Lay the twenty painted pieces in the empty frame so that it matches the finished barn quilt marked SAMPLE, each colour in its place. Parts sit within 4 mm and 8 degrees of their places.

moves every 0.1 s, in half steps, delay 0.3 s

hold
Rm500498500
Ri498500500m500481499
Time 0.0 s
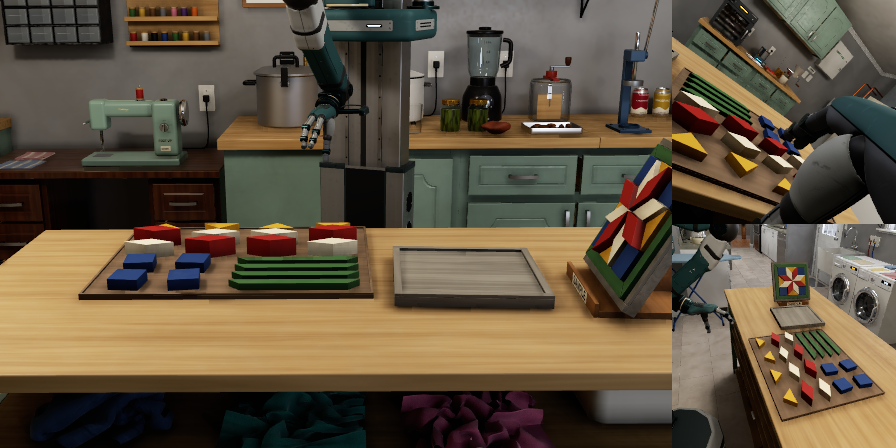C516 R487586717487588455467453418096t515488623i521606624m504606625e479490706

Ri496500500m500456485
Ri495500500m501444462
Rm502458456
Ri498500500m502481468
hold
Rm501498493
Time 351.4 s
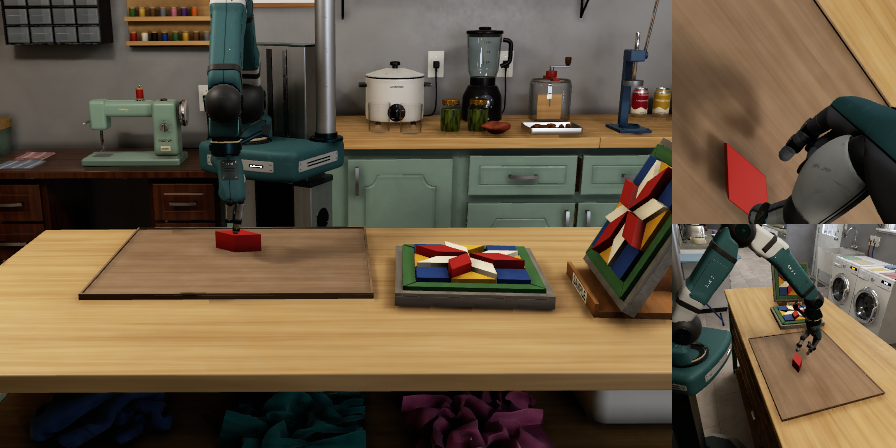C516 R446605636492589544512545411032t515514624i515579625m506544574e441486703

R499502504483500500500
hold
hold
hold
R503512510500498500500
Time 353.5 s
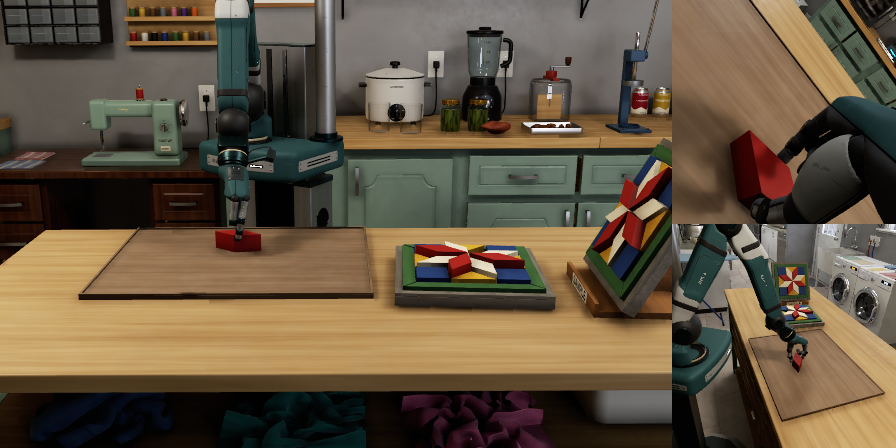C516 R447615642493600499514500401023t515520624i515573626m506544574e441482709

Rm500500498
Rt500503499i500495499m500500497
Rm500500497
Rt500504500m500500497
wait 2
R503500497498490506500
R509500493497478514500
R517500487493462525500
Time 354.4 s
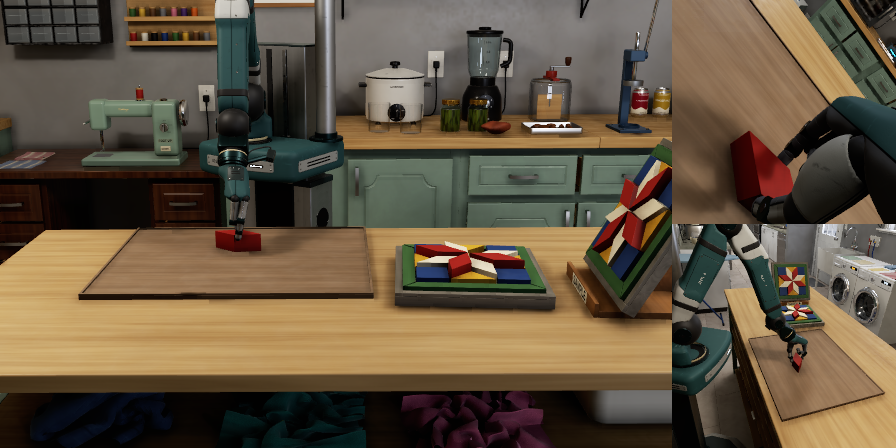C516 R447615642493600499514500401022t515520624i515572625m506544569e441482709

R523502483487446536500
R528504481479438541500
R528504481472438543500
R524506487465442545500
R519508494458448544500
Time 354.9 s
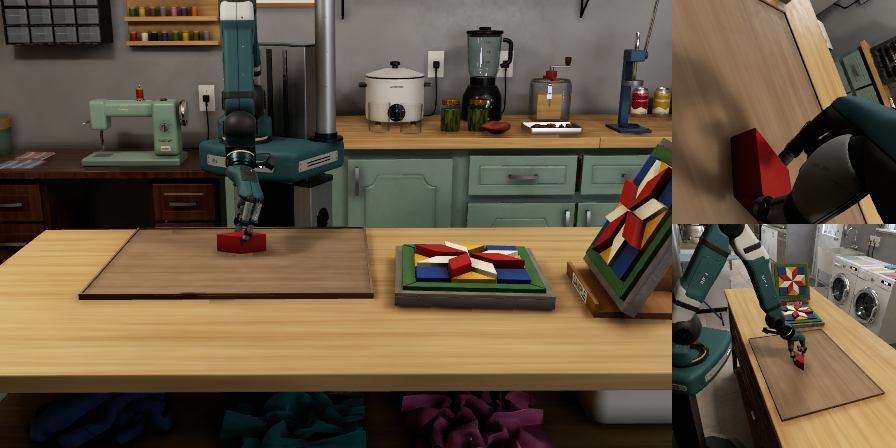C516 R450615638473595485546499411022t515520624i515572625m506544569e443483707

R513506498459460536500
R506504502466474528500
R501502504479486516500
hold
R500492500503502499500
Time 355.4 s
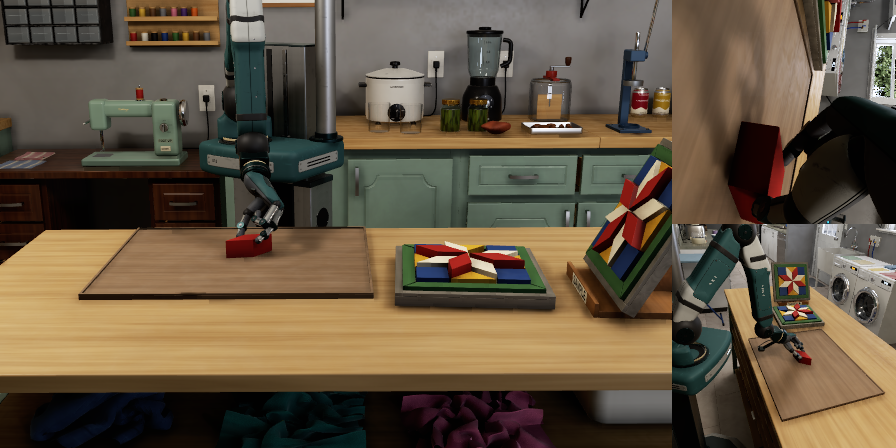C516 R454615634457568441581499441022t515520624i515572625m506544569e448489699

R501480498511506493500
R503464497512508491500
R508450496512504491500
R530440494508498496500
R557440489503488499500
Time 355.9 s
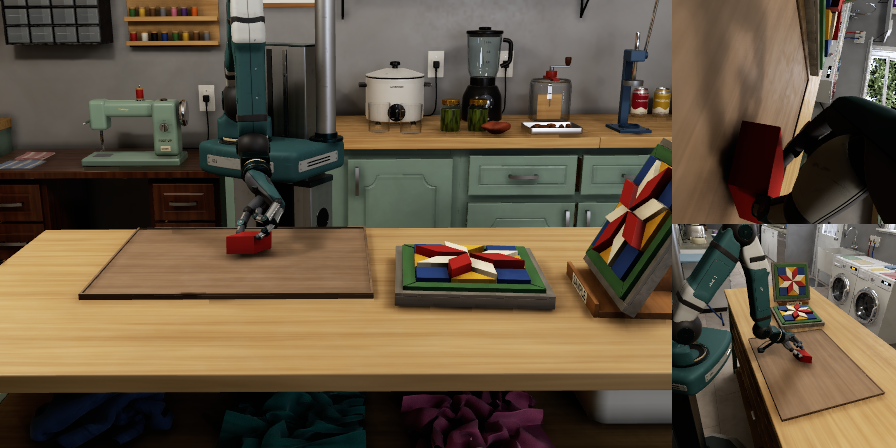C516 R455612634457567439582500443022t515520624i515572625m506544569e449489699

R588454481500480500500
R610472474500476500500
R624488470501476498500
R629496473501476498500
R633500474500476500500
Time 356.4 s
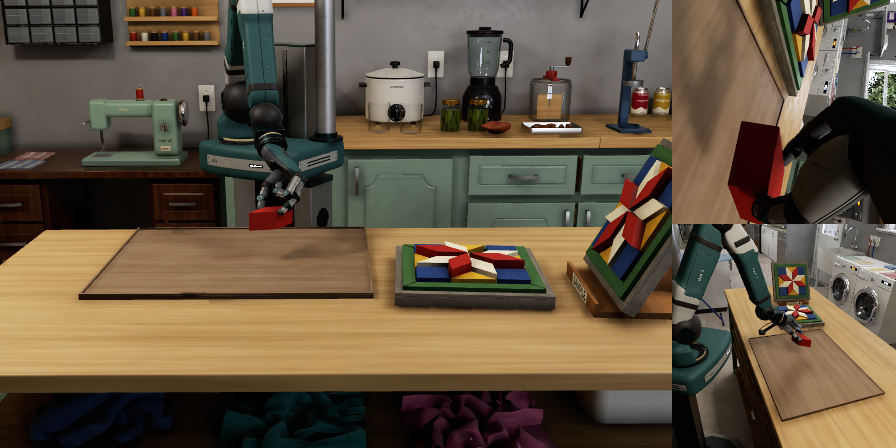C516 R472598630466570437588501453022t515520624i515572625m506544569e451481714

R635500475500476500500
R635500475499478497500
R635502475499480497500
R633502474501482498500
R633502474500482500500
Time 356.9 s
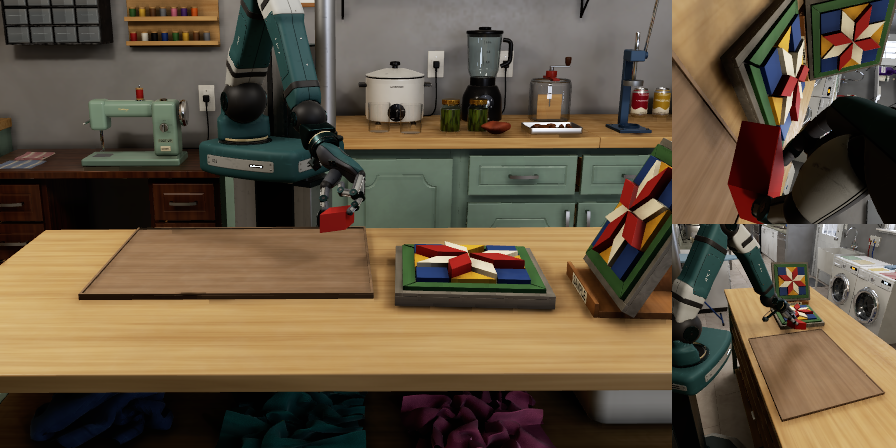C516 R503598623478570432595501470022t515520624i515572625m506544569e460485710

R634500476498482499500
R634500476499484497500
R630502475501486498500
R623502477501488498500
R605508481499490497500
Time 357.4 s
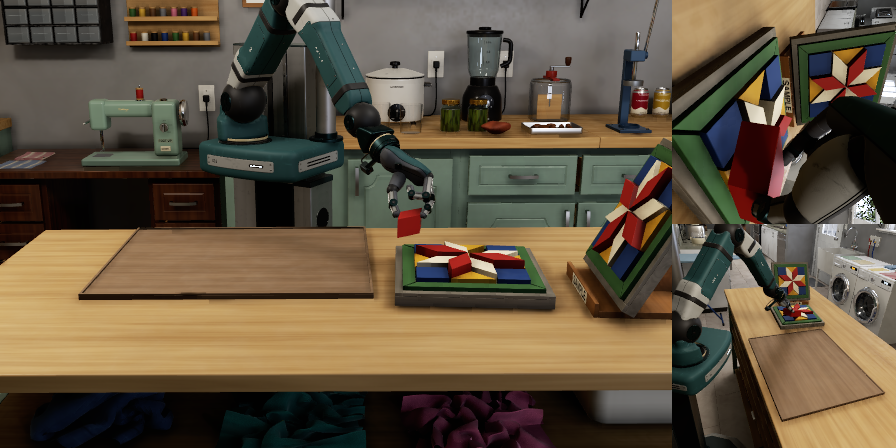C516 R539598615490570430599501486022t515520624i515572625m506544569e474495703

R581512487498492499500
R550514492498494499500
R524514498
R510510502
hold
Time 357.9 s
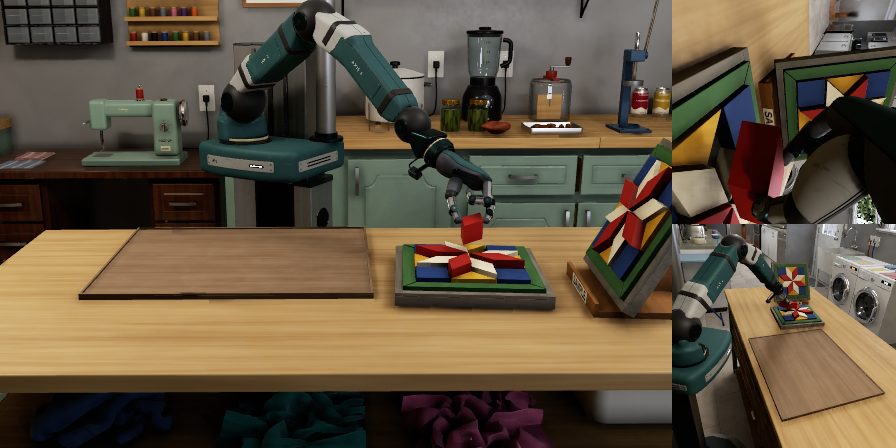C516 R566600609496571429600501495022t515520624i515572625m506544569e488510697

hold
hold
hold
R499500502499500497500
R499506502
R500512500
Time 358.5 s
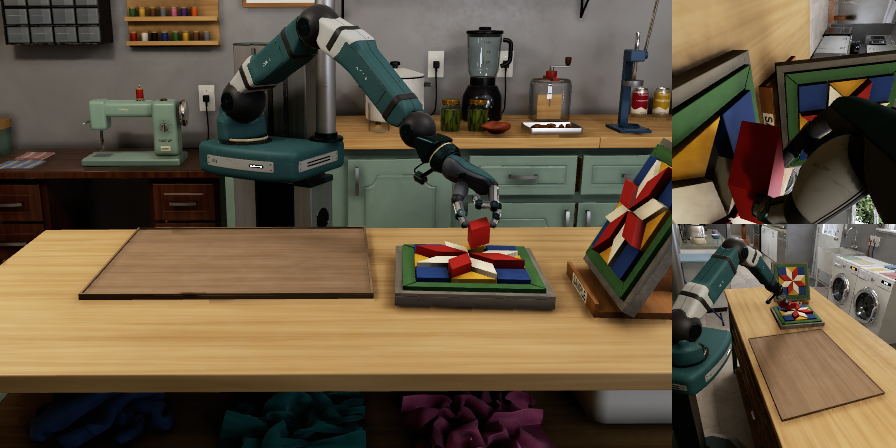C516 R568601609497570429600500496022t515520624i515572625m506544569e489511697

R500520500
R500524500
R500530500
R500530500
R499526502
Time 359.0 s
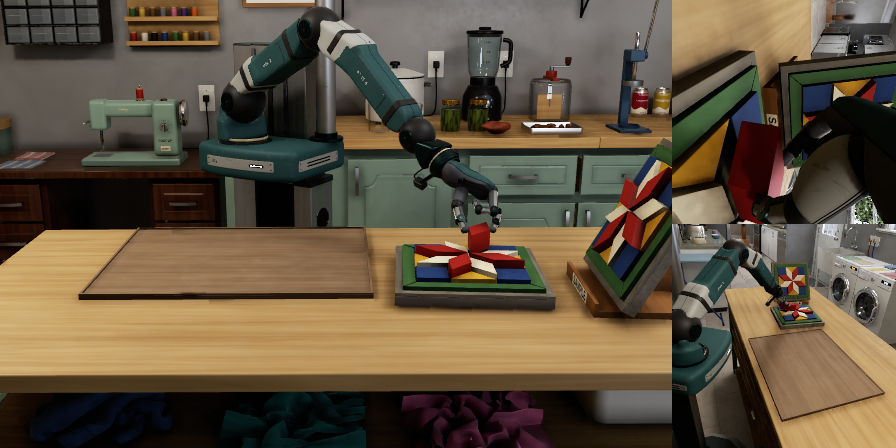C516 R568605609498570429600499496022t515520624i515572625m506544569e490514696

R499518502
R500510500
hold
hold
Rt500503500i501497500
